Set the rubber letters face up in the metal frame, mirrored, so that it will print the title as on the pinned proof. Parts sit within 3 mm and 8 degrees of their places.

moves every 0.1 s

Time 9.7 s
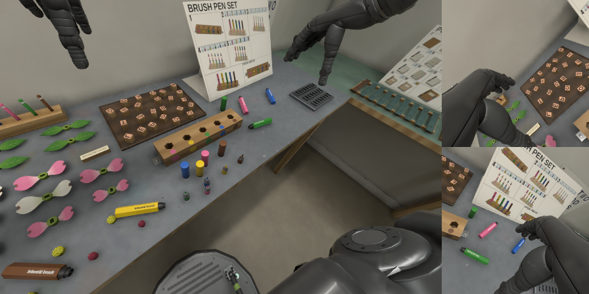C552 R554541347500600500456500590096t515488623i521606624m504606625r487607622l472604602e619511271 L450528315500600500545500410096t515512623i521394624m504394625r487393622l472396602e404503242 E473539

R500499499 L500499498
R500497498 L500497498
R500492497e502498501 L500492497e501500503
R500486497501500500500e503492501 L500486497501500500500e501498504
R500480497e503485500 L500481497e502494504
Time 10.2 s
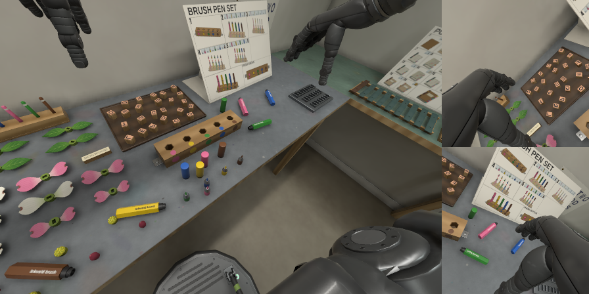C552 R554540347500600500456500590096t515488623i521606624m504606625r487607622l472604602e620511272 L450527316500600500545500410096t515512623i521394624m504394625r487393622l472396602e404503243 E473539

R500477497501500500500e502479500 L500478497e504489502
R500474498e501474499 L500474497e506486502
R500470499e500471499 L500470498e507483501
R500471499e499470498 L500471498e507482500
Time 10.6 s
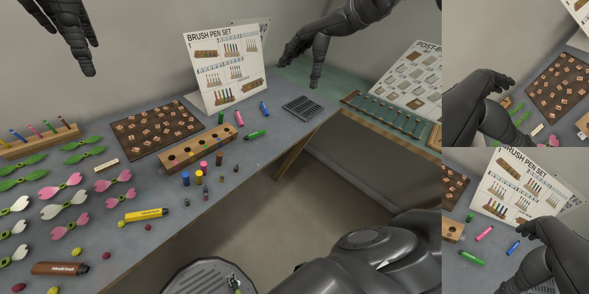C549 R551542354500600501455499589096t515488623i521606624m504606625r487607622l472604602e616513279 L447528321500600500545500411096t515512623i521394624m504394625r487393622l472396602e402510250 E473539

R499473498e500472498 L499474499e506482499
R499476498e500473497 L499477499e505482498
R499477499e501474498 L499478499501500501500e505482498
R499478499e500473498 L500478499e505482498
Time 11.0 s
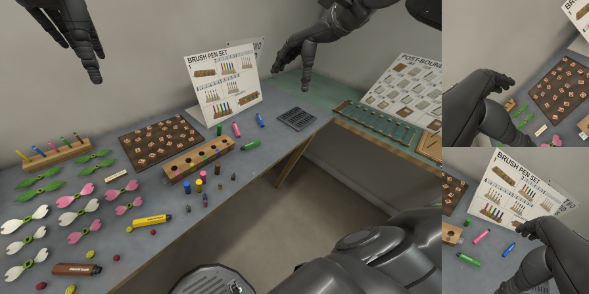C546 R547543360500600501455499589096t515488623i521606624m504606625r487607622l472604602e613513284 L443530327500600501545501411096t515512623i521394624m504394625r487393622l472396602e402514255 E473539

R499476499e500473498 L500476499e505481498
R500476499e500473497 L499477499e505481499
R500476499e500474498 L499477499e505482499
R499477499e500474498 L499478499e505482499
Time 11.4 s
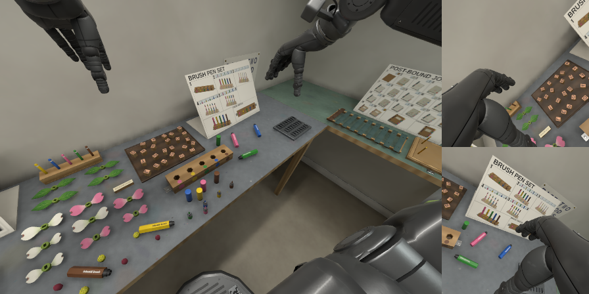C544 R545545365500600501455499589096t515488623i521606624m504606625r487607622l472604602e610513289 L441532332499600501545501411096t515512623i521394624m504394625r487393622l472396602e401517259 E473539

R499477499e500475498 L499477499500500499500e505481499
R499478499e500476499 L499479499e504482499
R499477499e500475499 L499477499e505481499
R499476499e499474499 L499476499e505481500
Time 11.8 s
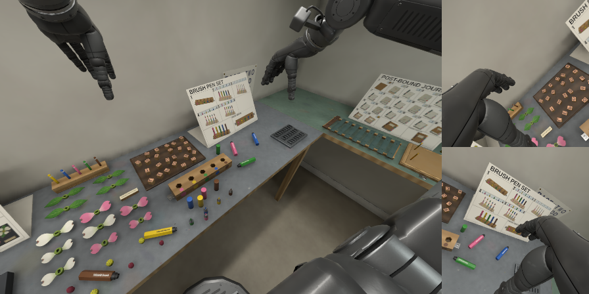C542 R542547369500600501455499589096t515488623i521606624m504606625r487607622l472604602e608513292 L439533336500600501545501411096t515512623i521394624m504394625r487393622l472396602e400520262 E473539

R499476499e499475499 L499477499e505482500
R499477499e499477500 L499478499e505483501
R499478499500500500500e500478500 L499480499e504483501
R499477499e500477500 L499478499500500500500e505482501
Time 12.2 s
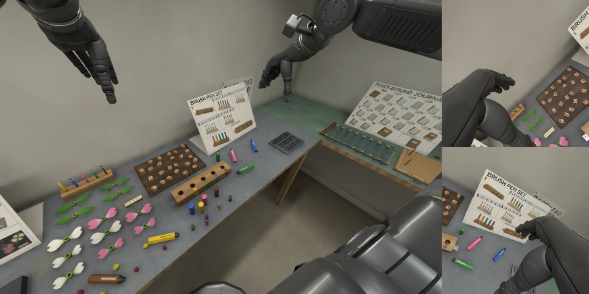C541 R541547373500600501455499589096t515488623i521606624m504606625r487607622l472604602e606513295 L437534340500600501545501411096t515512623i521394624m504394625r487393622l472396602e400523265 E473539

R499478499e500477500 L499478499e504482502
R499478499e500477500 L499478499e504483502
R499477499500500500500e500477501 L499477499e504483503
R499477499e500477501 L499478499e504483503
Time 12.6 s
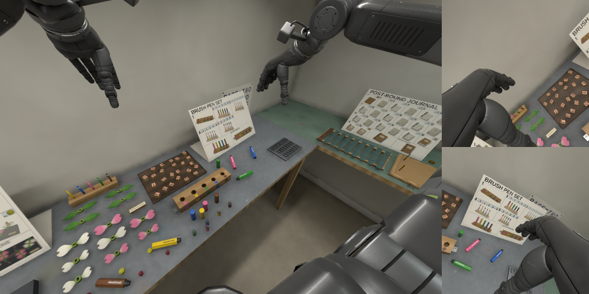C540 R539549375500600500455500589096t515488623i521606624m504606625r487607622l472604602e604513297 L436535342500600500545500411096t515512623i521394624m504394625r487393622l472396602e400526268 E473539

R499477499e500478501 L499478499500500500500e504484504
R499480499e501480501 L499481499e503487505
R499484499e502483502 L499484499e503490505
R500489499e502489502 L499490499e502496505
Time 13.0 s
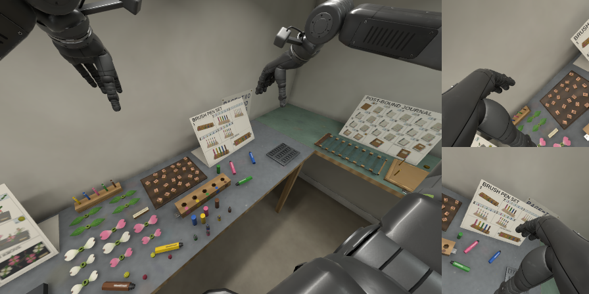C539 R539550376500600500455500589096t515488623i521606624m504606625r487607622l472604602e604514299 L435537343500600500545500411096t515512623i521394624m504394625r487393622l472396602e400530270 E473539

Le503501505
hold
hold
R499497498500500500500
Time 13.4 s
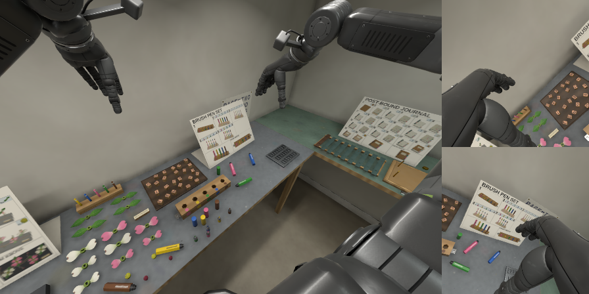C539 R539551376500600500455500589096t515488623i521606624m504606625r487607622l472604602e604515299 L435538343500600500545500411096t515512623i521394624m504394625r487393622l472396602e401532271 E473539

hold
hold
B501498498
B505494491
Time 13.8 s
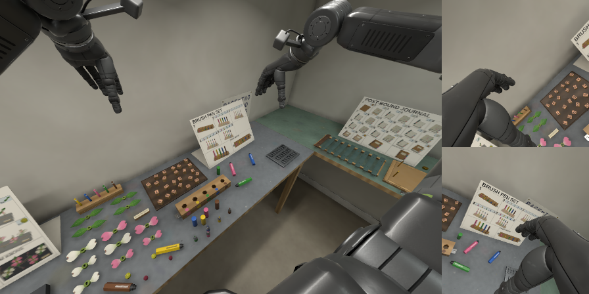C539 R539551377500600500455500589096t515488623i521606624m504606625r487607622l472604602e604514299 L435538344500600500545500411096t515512623i521394624m504394625r487393622l472396602e401532272 E473539

B510486481
B516478470
L502500503499500500500 B521470461
B526463452
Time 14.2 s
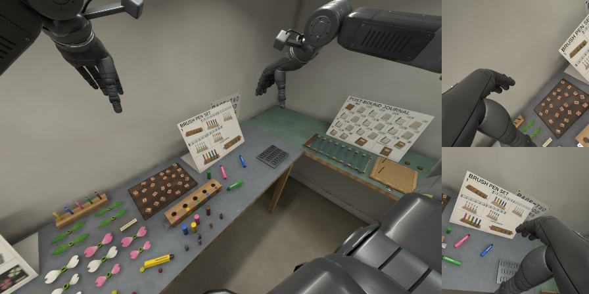C539 R539550377500600501455500589096t515488623i521606624m504606625r487607622l472604602e605515301 L435538344500600501545500411096t515512623i521394624m504394625r487393622l472396602e402532273 E473539

B529457443
L502499501 B533451435
B535447430
B537442425
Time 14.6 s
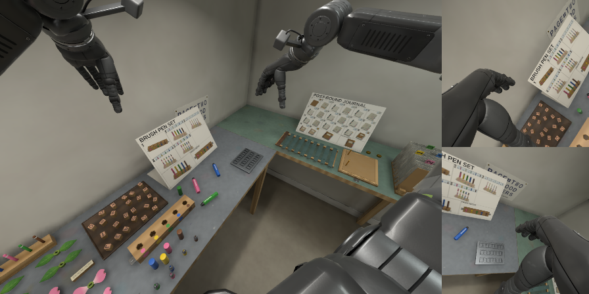C539 R539551377500600500455500589096t515488623i521606624m504606625r487607622l472604602e608515300 L435538344500600500545500411096t515512623i521394624m504394625r487393622l472396602e404532277 E473539

B539439421
B540438419
B540438419
B540437418
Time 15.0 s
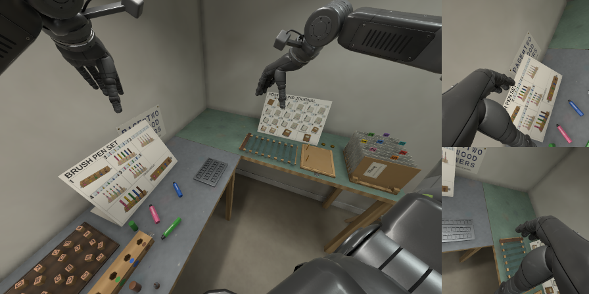C539 R539551376500600500455500589096t515488623i521606624m504606625r487607622l472604602e605515299 L435538343500600500545500411096t515512623i521394624m504394625r487393622l472396602e402531271 E473539

B539440422
B537443425
B535446430
B532451436
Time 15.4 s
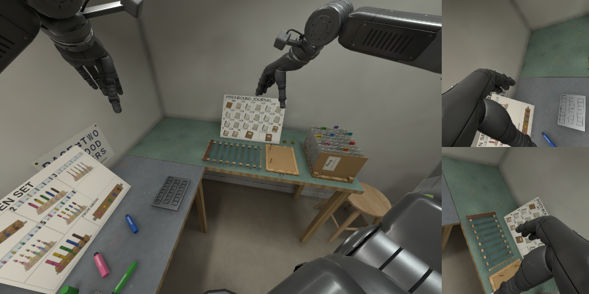C539 R539551376500600500455500589096t515488623i521606624m504606625r487607622l472604602e604515298 L435538343500600499545500411096t515512623i521394624m504394625r487393622l472396602e401531270 E473539

B530456442
B526463450
B521470460
B516477470
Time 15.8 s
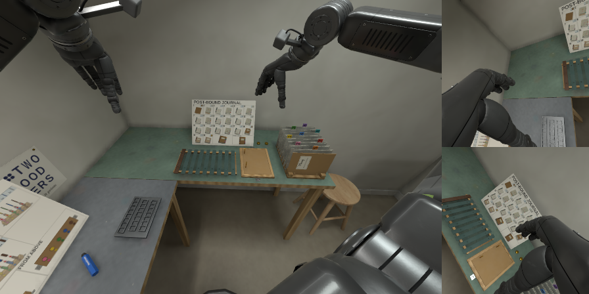C539 R538551376500600500455500589096t515488623i521606624m504606625r487607622l472604602e603514297 L435538343500600499545500411096t515512623i521394624m504394625r487393622l472396602e400531270 E473539

B511485480
B505493490
hold
hold
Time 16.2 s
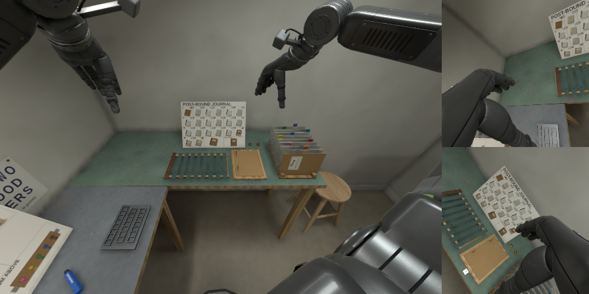C539 R538551376500600500455500589096t515488623i521606624m504606625r487607622l472604602e603514298 L434538343500600500545500411096t515512623i521394624m504394625r487393622l472396602e399532270 E473539

hold
hold
hold
hold
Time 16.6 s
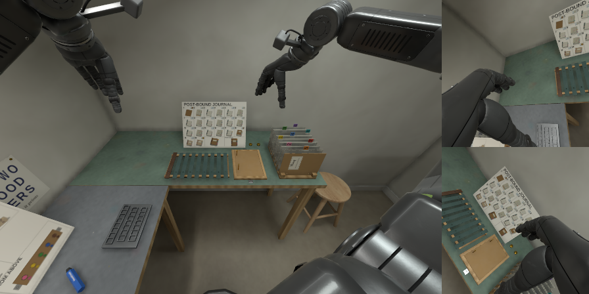C539 R539551377500600500455500589096t515488623i521606624m504606625r487607622l472604602e604514299 L435538344500600500545500411096t515512623i521394624m504394625r487393622l472396602e401532272 E473539

hold
hold
R499498497
L499499498 E511501
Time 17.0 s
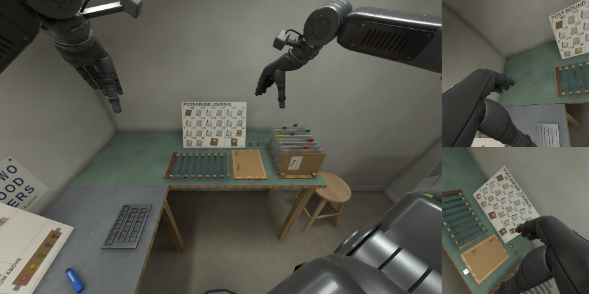C539 R539551376500600500455500589096t515488623i521606624m504606625r487607622l472604602e604514299 L435538343500600500545500411096t515512623i521394624m504394625r487393622l472396602e401532272 E473539

E533504
E564507
E597511
E626514
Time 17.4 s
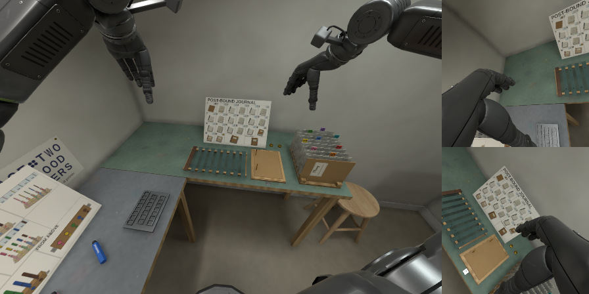C540 R567551366500600500473500596096t515488623i521606624m504606625r487607622l472604602e616514277 L459537354500600500527500404096t515512623i521394624m504394625r487393622l472396602e411531290 E485541

E649516
E661517
E665518
E659518
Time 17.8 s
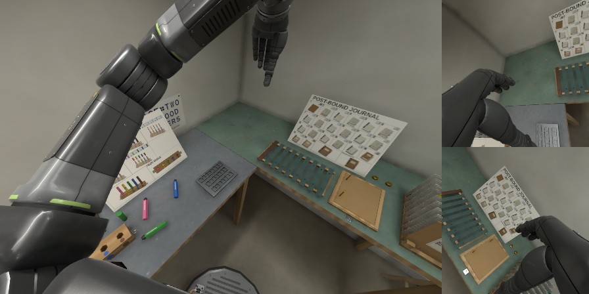C544 R628549311500600500527500596096t515488623i521606624m504606625r487607622l472604602e624513210 L529536357500600500473500404096t515512623i521394624m504394625r487393622l472396602e456530328 E516544

L499499499 E642516
E617513
E585509
E551505
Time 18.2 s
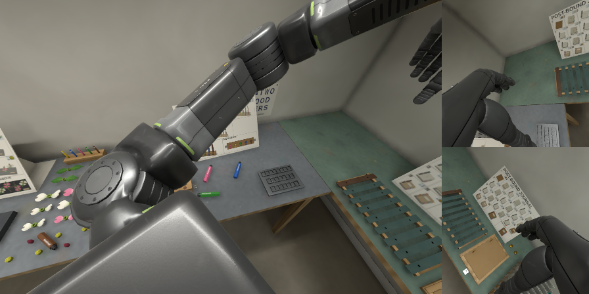C548 R651548221500600500578500562096t515488623i521606624m504606625r487607622l472604602e588512142 L598535316500600500422500438096t515512623i521394624m504394625r487393622l472396602e521529335 E552548

hold
hold
hold
hold
hold
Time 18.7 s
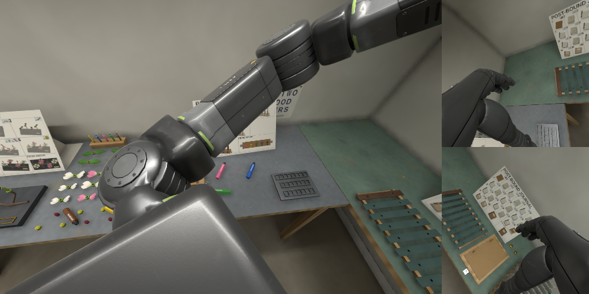C548 R650548208500600500583500555096t515488623i521606624m504606625r487607622l472604602e580511134 L605535308500600500417500445096t515512623i521394624m504394625r487393622l472396602e530528333 E557548

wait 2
Li499500500m500508500r500502501
Li497500500m500530494r500525500l501510505
Li495500500m501552474r501555484l504540505
Li495500500m502550454r502558458l507562483
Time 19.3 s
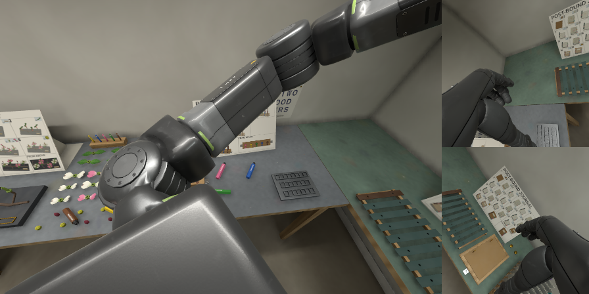C548 R650548208500600500583500555096t515488623i521606624m504606625r487607622l472604602e580511134 L605535308500600500417500445080t515512623i517395624m505439608r488438613l475425609e530528333 E557548

Lm502528458r502536447l506550456
Ll503522457
Ll500501478
Lr500500496l500500494
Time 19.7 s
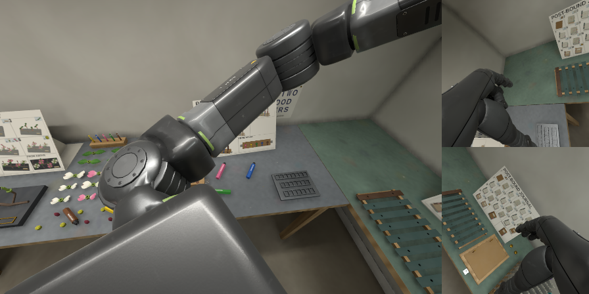C548 R650548208500600500583500555096t515488623i521606624m504606625r487607622l472604602e580511134 L605535308500600500417500445072t515512623i515395624m506456575r490460567l478462563e530528333 E557548

Ll501500498
Ll501500498
hold
L496501506t500495502i500511502l500500498
L494505516499498500500t500489502i500517502l500500498e489499511
L489511532497495500500t500489501i500515501e476496522
